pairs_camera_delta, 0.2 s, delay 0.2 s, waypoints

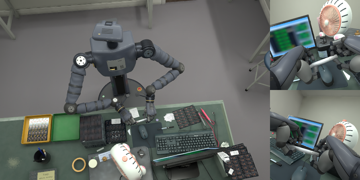R 12 239 1698, 66 67 35, 20 29 -94, 1, tips 17 35 106, 19 56 108, 7 45 63, -10 43 56, -22 41 51. L 73 219 1710, -29 79 54, -31 -61 73, 9, tips 17 -30 107, 17 -64 108, 6 -43 74, -10 -40 65, -21 -39 59. Base. Camera 2531, -3 -44 -90

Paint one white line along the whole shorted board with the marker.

R: rotation rx=+0.6 ry=+0.0 rz=+0.0 grip=-1 thumb thumb_x=+2 thumb_y=+15 thumb_z=-8 index index_x=+3 index_y=-14 index_z=-8 middle middle_x=+0 middle_y=+0 middle_z=+0 ring ring_x=+0 ring_y=+0 ring_z=+0 little little_x=+1 little_y=+0 little_z=+1 | L: position x=+1 y=+1 z=+1 rotation rx=+0.8 ry=+1.9 rz=-2.0 grip=-1 thumb thumb_x=+0 thumb_y=+0 thumb_z=+0 index index_x=+0 index_y=-1 index_z=+0 middle middle_x=+0 middle_y=+0 middle_z=+0 ring ring_x=+0 ring_y=+0 ring_z=+1 little little_x=+0 little_y=+0 little_z=+1 | base forward=+0 left=+0 turn_left=+0.0
